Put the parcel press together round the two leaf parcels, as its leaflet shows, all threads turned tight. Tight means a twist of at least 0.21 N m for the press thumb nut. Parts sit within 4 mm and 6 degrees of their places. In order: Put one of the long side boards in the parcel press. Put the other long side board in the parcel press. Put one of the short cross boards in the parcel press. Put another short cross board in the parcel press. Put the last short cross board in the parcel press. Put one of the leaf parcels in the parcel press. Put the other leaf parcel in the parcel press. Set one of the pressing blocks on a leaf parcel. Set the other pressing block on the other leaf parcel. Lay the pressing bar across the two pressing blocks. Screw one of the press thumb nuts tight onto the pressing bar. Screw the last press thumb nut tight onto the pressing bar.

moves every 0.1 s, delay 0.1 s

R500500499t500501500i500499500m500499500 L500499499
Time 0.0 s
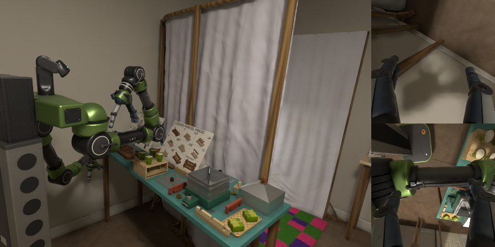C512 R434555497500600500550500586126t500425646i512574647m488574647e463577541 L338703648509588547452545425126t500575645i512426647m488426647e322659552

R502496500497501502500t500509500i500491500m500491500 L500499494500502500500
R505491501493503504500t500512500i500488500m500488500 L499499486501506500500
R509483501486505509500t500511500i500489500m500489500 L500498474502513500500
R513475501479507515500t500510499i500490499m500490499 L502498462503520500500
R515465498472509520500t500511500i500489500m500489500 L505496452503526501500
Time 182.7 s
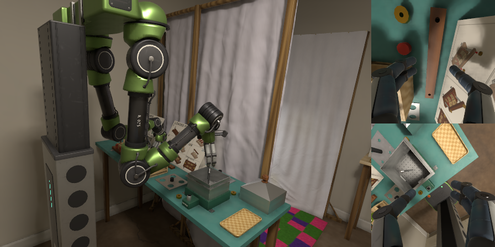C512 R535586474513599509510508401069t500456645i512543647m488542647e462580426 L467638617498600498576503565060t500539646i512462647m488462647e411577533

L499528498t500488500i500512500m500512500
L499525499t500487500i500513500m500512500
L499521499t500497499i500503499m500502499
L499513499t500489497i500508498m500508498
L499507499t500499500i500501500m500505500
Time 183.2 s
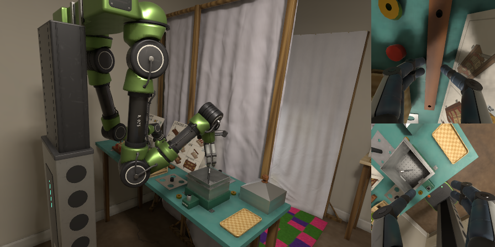C512 R535586474513599509510508401069t500456645i512543647m488542647e462580426 L467648617497600497576504565031t500524646i512476647m488476646e411577534

Lt500490498i500508499m500508499
Lt500483494i500515496m500514496
Lt500476489i500520493m500518493
hold
Lt500477490m500518493
hold
L499492499t500478491
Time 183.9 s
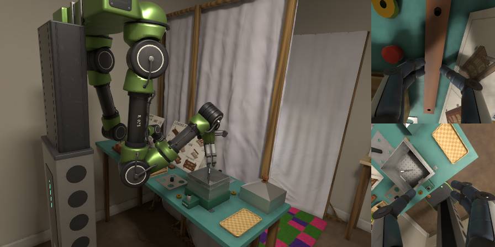C512 R535586474513599509510508401069t500456645i512543647m488542647e462580426 L467649617497600498576503565026t500521645i512478646m488478646e411577534

L499478499
L498456501
L494435503
L485423507
L471419513
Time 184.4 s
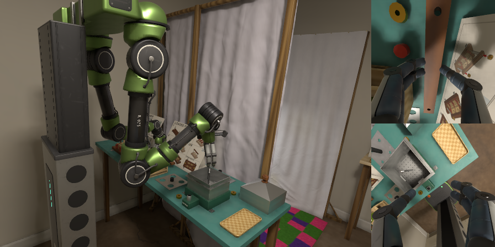C512 R535586474513599509510508401069t500456645i512543647m488542647e462580426 L466635617498600498576503565026t500521645i512478647m488478646e410578532

L455427521
L440440528
L428457534
L420472537
L417481539
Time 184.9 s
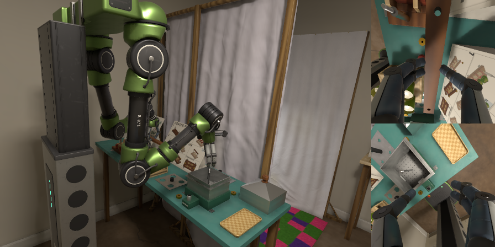C512 R535586474513599509510508401069t500456645i512543647m488542647e462580426 L446611628498600498576503565026t500521645i512478647m488478646e407576540

L415487540
L415490540
L415493540
L419499537
L427508533
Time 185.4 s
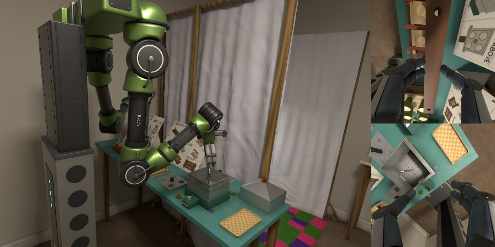C512 R535586474513599509510508401069t500456645i512543647m488542647e462580426 L412606646498600497576503565026t500521645i512478647m488478646e398571553

L444517525
L466524515
L484522506
L494515501
hold
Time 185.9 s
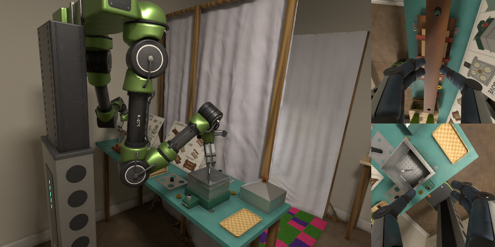C512 R534586474513599509510508401069t500456645i512543647m488542647e462580426 L395614654498600497576503565026t500521645i512478647m488478646e393568559

hold
hold
hold
Lt500479492m500519493
hold
hold
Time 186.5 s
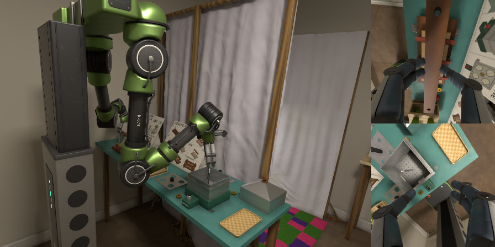C512 R534586474513599509510507401069t500456645i512543647m488542647e462580426 L394615655498600498576503565026t500521645i512478647m488478646e393568559

hold
L500498498
L501498498
hold
L501498498
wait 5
L499500499
L498502500499500500500
L498504500499501500500
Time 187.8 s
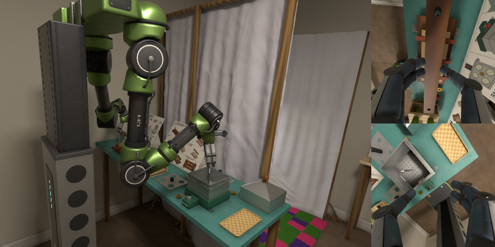C512 R534586474513599509510508401069t500456645i512543647m488542647e462580426 L395615654498600498576503565026t500521645i512478647m488478646e393568559

L499505500
L499505500
L500505499m500520492
L500506499
L500507498
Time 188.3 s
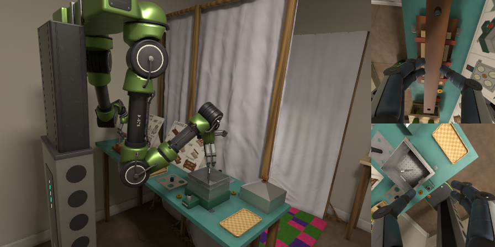C512 R534586474513599509510508401069t500456645i512543647m488542647e462580426 L394617655497600497577504564026t500521645i512478646m488478646e393567560

L500509498
L500512498
L500500499
L500499499t500477491m500518495
hold
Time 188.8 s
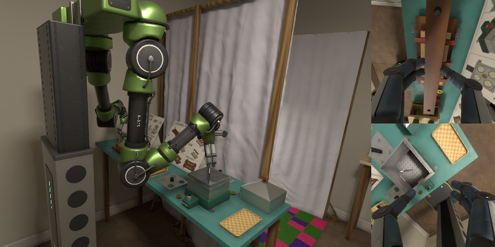C512 R535586474513599509510508401069t500456645i512543647m488542647e462580426 L394618655497600497577504564026t500521645i512478646m488478646e393567560

hold
hold
hold
L500501498
hold
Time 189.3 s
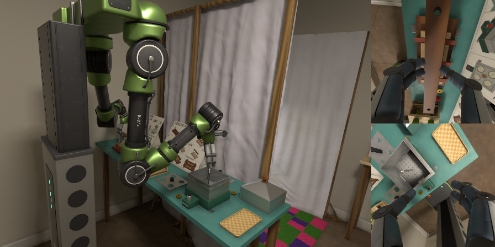C512 R534586474513599509510508401069t500456645i512543647m488542647e462580426 L394617655498600497577504564026t500521645i512478646m488478646e393567560

hold
L500500498
L500499497
hold
L499499499
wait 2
L499500499
hold
L499501500
hold
Lt500478491m500519493
L500500499
L501499500
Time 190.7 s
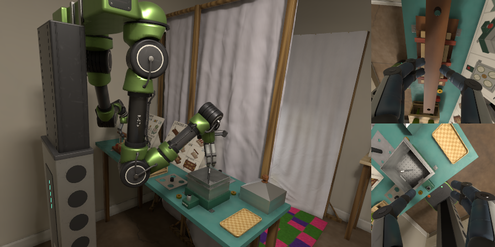C512 R535586474513599509510508401069t500456645i512543647m488542647e462580426 L394617655498600497577504564026t500521645i512478646m488478646e393567560

hold
L502499500
L502498498
L502499498
L501500497
hold
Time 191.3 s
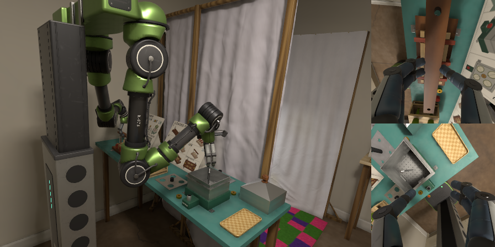C512 R534586474513599509510507401069t500456645i512543647m488542647e462580426 L395617655497600497577504564026t500521645i512478646m488478646e393567560

L500501498
L500501498
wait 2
L499500497
L499499496
hold
L498498497
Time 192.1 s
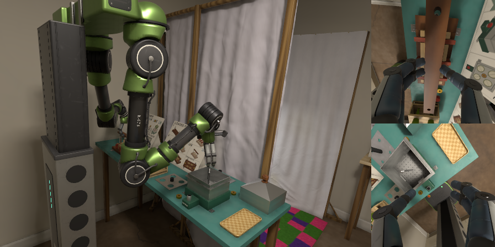C512 R534586474513599509510507401069t500456645i512543647m488542647e462580426 L395617655497600497577504564026t500521645i512478646m488478646e393568560

hold
L499499499
L500501500
L500502500
L500502499
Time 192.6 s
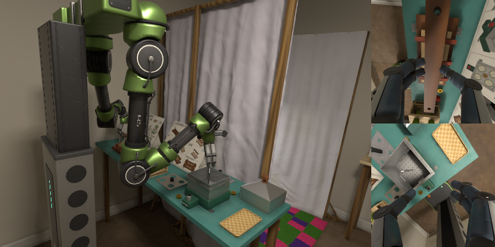C512 R535586474513599509510508401069t500456645i512543647m488542647e462580426 L394618654498600497577504564026t500521645i512478646m488478646e393568559

L500502499
L500503499
L500503499
L500502499
L500502499
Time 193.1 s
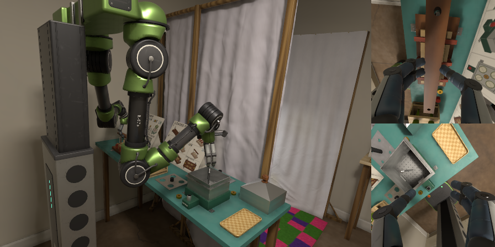C512 R534586474513599509510508401069t500456645i512543647m488542647e462580426 L395619654498600496577504564026t500521645i512478646m488478646e393568559

L500502499
L500503499
L500502498
L500503498
hold
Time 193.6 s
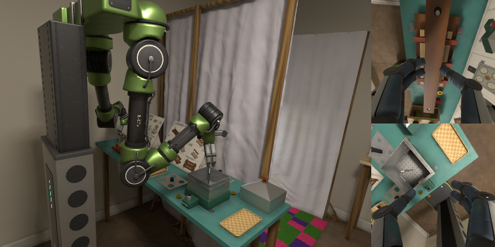C512 R534586474513599509510508401069t500456645i512543647m488542647e462580426 L395621654497600497577504564026t500521645i512478646m488478646e393568559

L500502499
L500502499
L500502499501500499500
L500502499
L499503498
